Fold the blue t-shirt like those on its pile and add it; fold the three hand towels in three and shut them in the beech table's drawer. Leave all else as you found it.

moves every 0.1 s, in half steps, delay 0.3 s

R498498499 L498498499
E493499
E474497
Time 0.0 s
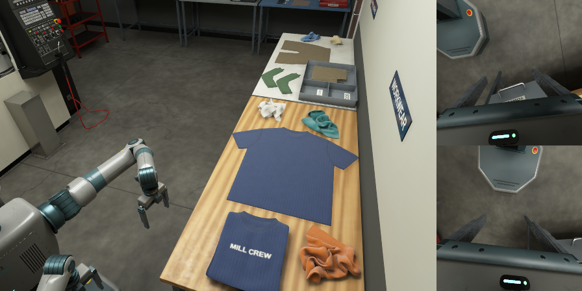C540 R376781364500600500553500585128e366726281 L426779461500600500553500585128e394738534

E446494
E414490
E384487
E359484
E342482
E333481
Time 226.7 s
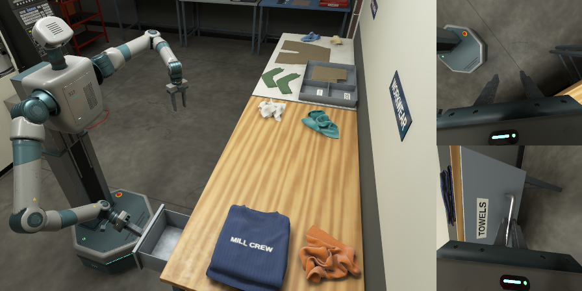C540 R408816457582549472453587515012e311732422 L438741638500600500575500566060e395658709

hold
hold
hold
R492502501
R488502502
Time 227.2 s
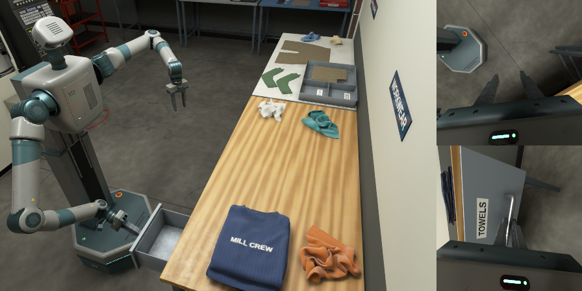C540 R406816458582549472453587515012e310732422 L438741638500600500575500566060e395658709

R482502504
R480502505
R479502505
R479502505
R479502505
R479502505
R480502505
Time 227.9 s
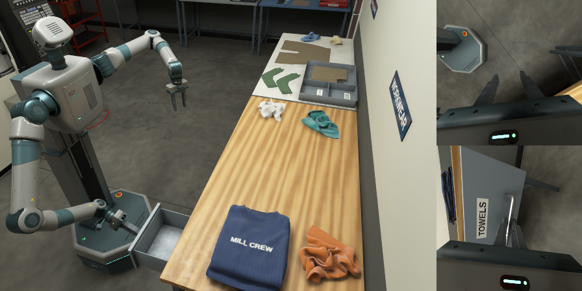C540 R404816459582549472453587515012e309732422 L438741638500600500575500566060e395658709

R480502505
R480502505
R480502505
R479502505
R479502505
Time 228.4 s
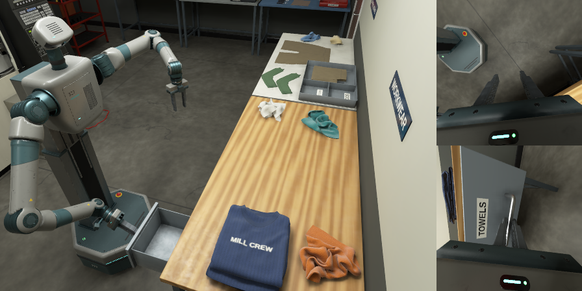C540 R401816460582549472453587515012e307732422 L438741638500600500575500566060e395658709

R479502505
R479502505
R480504505
R480504505
R480504505
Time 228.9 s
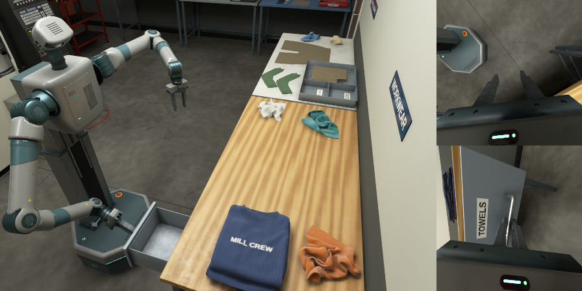C540 R398816461582549472453587515012e306732422 L438741638500600500575500566060e395658709

R479504505
R479504505
R479504505e497496497
R478504503
R478504503
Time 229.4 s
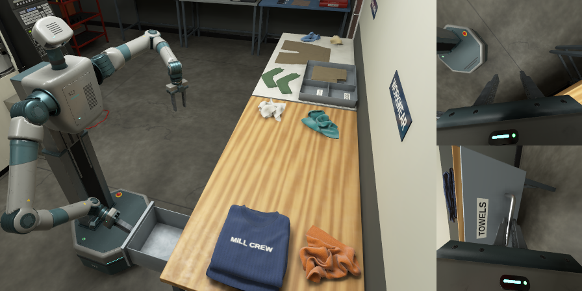C540 R395816462583549472453587515012e304732423 L438741638500600500575500566060e395658709

R478504503
R478504503
R478504503
R480504503
R480504503
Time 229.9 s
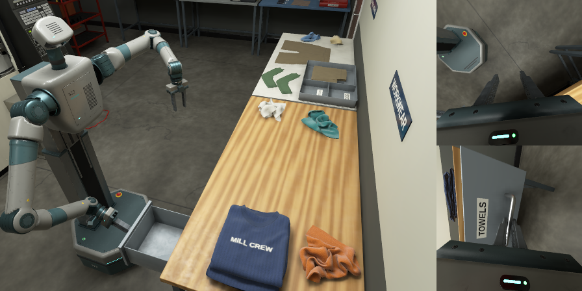C540 R392816463583549472454587515012e303732423 L438741638500600500575500566060e395657709

R480504503
R478504503
R478504503
R478504503
R478504503
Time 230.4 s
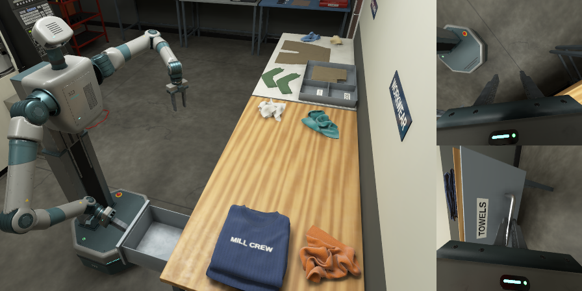C540 R389816464583549472454587515012e301732423 L438741638500600500575500566060e395657709

R478504503
R478504503
R480504503
R480504503
R478504503
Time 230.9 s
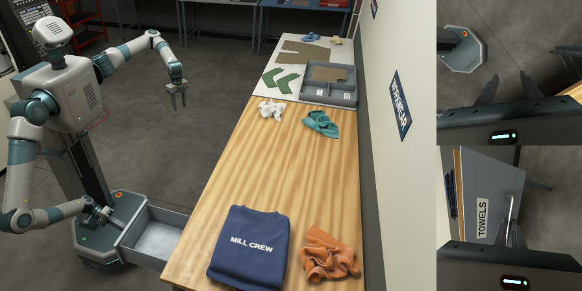C540 R386816465583549472454587515012e299732423 L438741638500600500575500566060e395657709

R478504503
R478504503
R478504503
R478504503
R478504503
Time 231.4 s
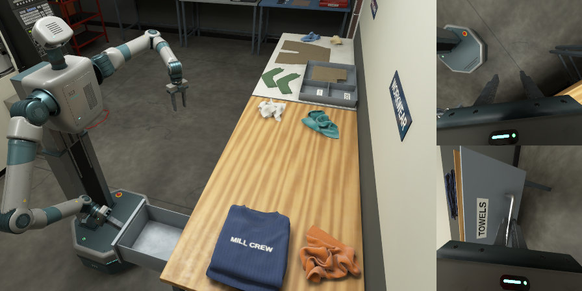C540 R383816466583549472454587515012e298733423 L438741638500600500575500566060e395657709

R480504503
R480504503
R478504503e499498496
R478504503
R478504503
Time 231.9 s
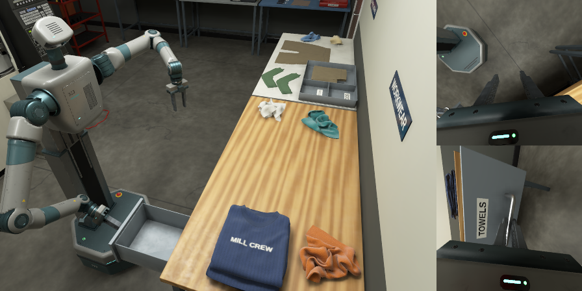C540 R380816467583549472454587515012e296733424 L438741638500600500575500566060e395657709

R480504503
R478504503
R478504503
R478504503
R478504503
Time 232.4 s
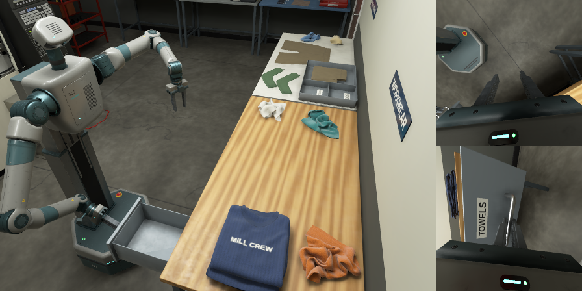C540 R377816468583549472454587515012e295733424 L438741638500600500575500566060e395658709

R480504503
R478504503
R480504503
R478504503
R478504503
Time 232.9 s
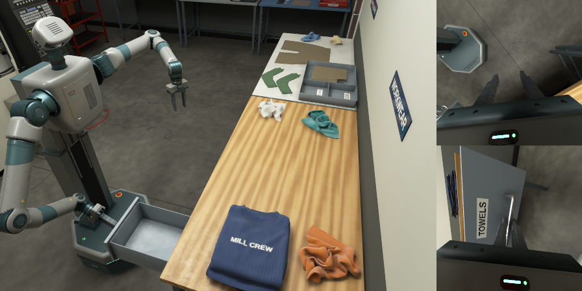C540 R374816469583549472454587515012e294733424 L438741638500600500575500566060e395658709

R478504503
R482504502
R485504501
hold
hold
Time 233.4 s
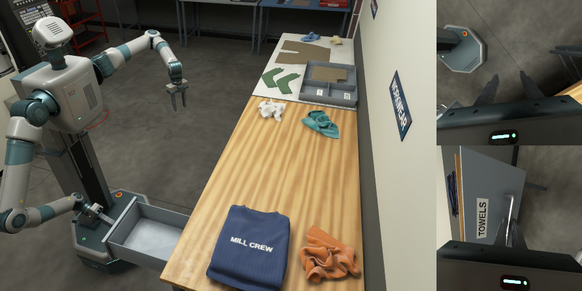C540 R371816470583549472454587515012e292733424 L438741638500600500575500566060e395658709

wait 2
R489504499
R485504501
R482504502
R482504502
R482504502
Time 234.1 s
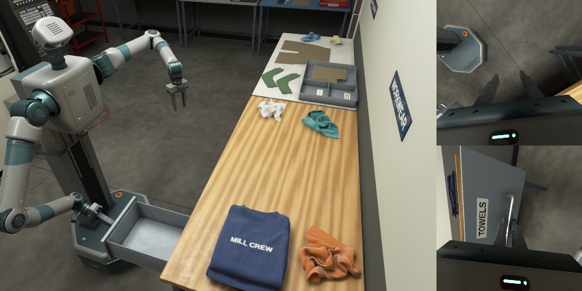C540 R370816470583549472454587515012e292733424 L438741638500600500575500566060e395658709

R482504502
R480504503
R480504503
R482504502
R482504502
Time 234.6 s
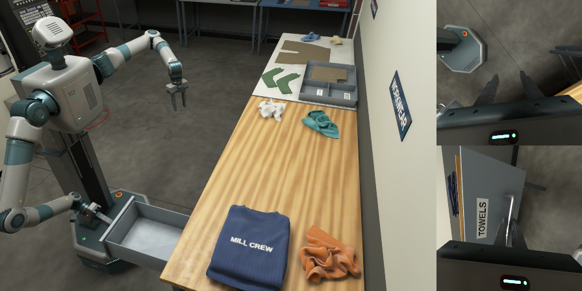C540 R368816471583549472454587515012e290733425 L438741638500600500575500566060e395658709

R482504502
R482504502
R482504502
R482504502
R480504503
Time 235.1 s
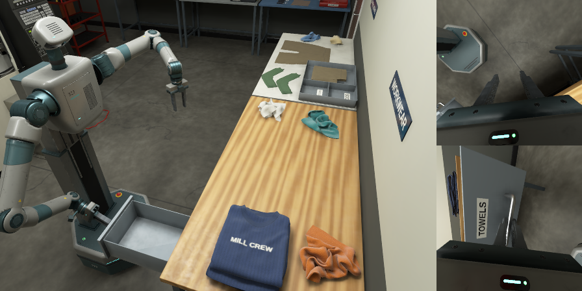C540 R366816472583549472454587515012e289733425 L438741638500600500575500566060e395658709

R480504503
R480504503
R482504502
R480504503e499498498
R476504504
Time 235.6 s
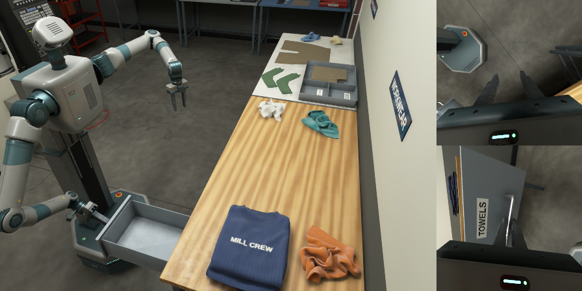C540 R363816472583549472454587515012e288733426 L438741638500600500575500566060e395658709

R497500499
R497502499
hold
hold
hold
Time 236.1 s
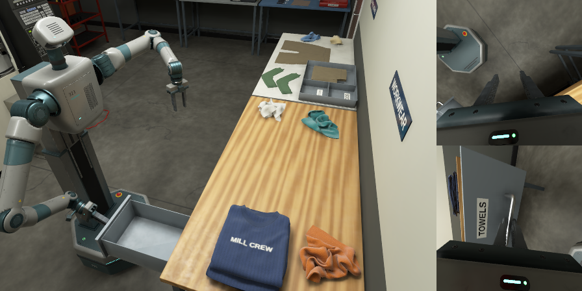C540 R363816472583549472454587515012e288733425 L438741638500600500575500566060e395658709

hold
R499500498500500500500
hold
hold
hold
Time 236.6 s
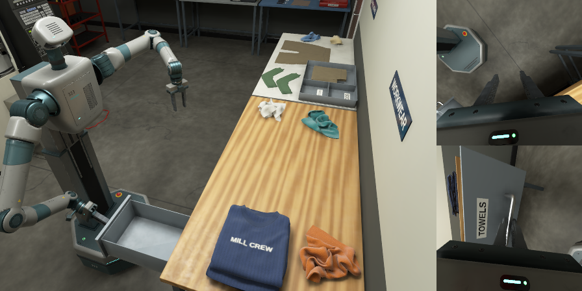C540 R363816472582549472453587515012e288733425 L438741638500600500575500566060e395658709

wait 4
R499500498500500500512
hold
hold
R498498501
R498498501500500500518
hold
R496498501
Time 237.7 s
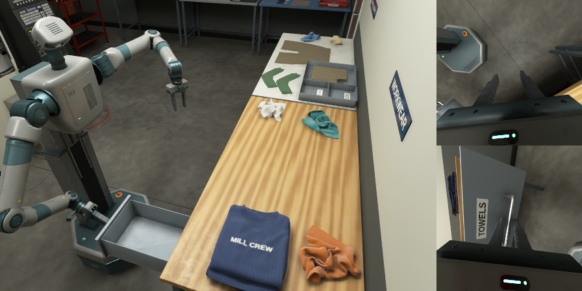C540 R363816472582549472453587515024e288733425 L438741638500600500575500566060e395658709

R492498501
R484498503503500501500
R472492505
R461484511
R454474514
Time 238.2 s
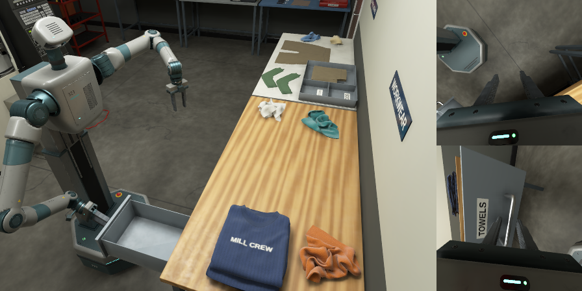C540 R363816472582549472453587515042e288733425 L438741638500600500575500566060e395658709

R452468514501500502500
R463464508503500509500
R477464500508502516500
R487464487510502522500
R489464480511502526500
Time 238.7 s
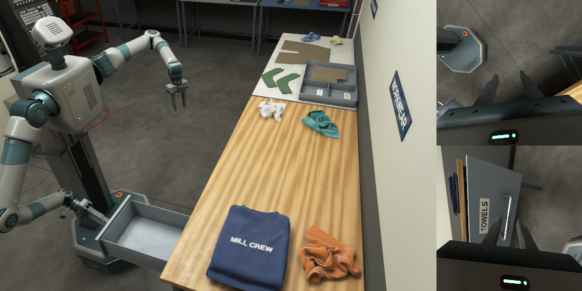C540 R356813475582551473452586516042e284731425 L438741638500600500575500566060e395658709

R488462472512500528500
R487460468512502528500e510430448
R485460463512502528500
R485458461511502526500
R483458457509500527500
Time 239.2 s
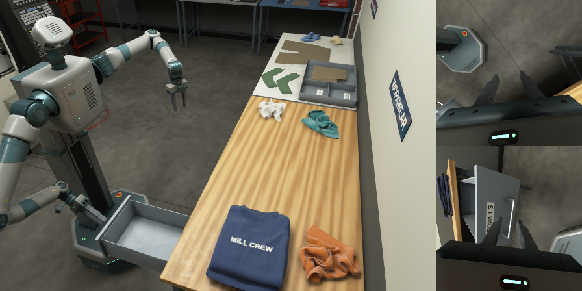C540 R352805472572565475439576522042e283722417 L438741638500600500575500566060e395658709

R483458457512500528500
R483460457512502528500
R484460459512502528500
R486460460511506526500
R491460461513510525500
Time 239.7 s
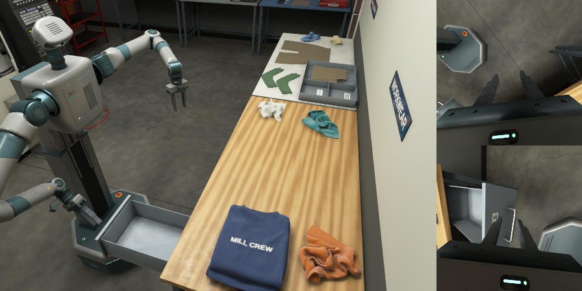C540 R349797464557579480426561528042e283705407 L438741638500600500575500566060e395657709

R494462458512512523500
R497464454512512523500
R500464449512514523500
R502462451514514523500
R505462452514514523500
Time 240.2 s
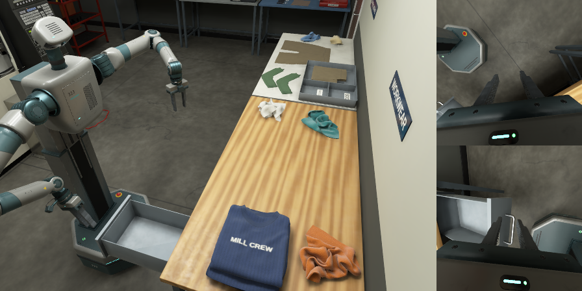C540 R347789455540590486417543537042e283687400 L438741638500600500575500566060e395657709

R510462454512514523500
R514460461512514523500
R519458468512514523500
R522456478511514520500
R526456485510514516500
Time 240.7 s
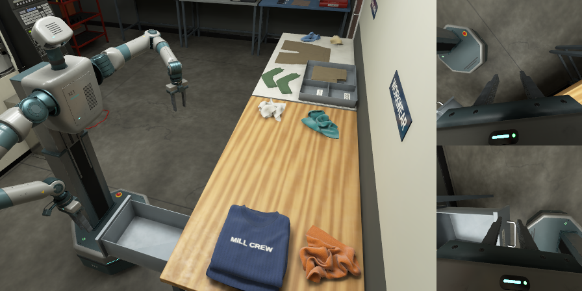C540 R348781445523597491416525548042e281674398 L438741638500600500575500566060e395657709

R532454487506514513500
R536454488505514509500
R540452486504514507500
R544452485502514506500
R545452484501514504500
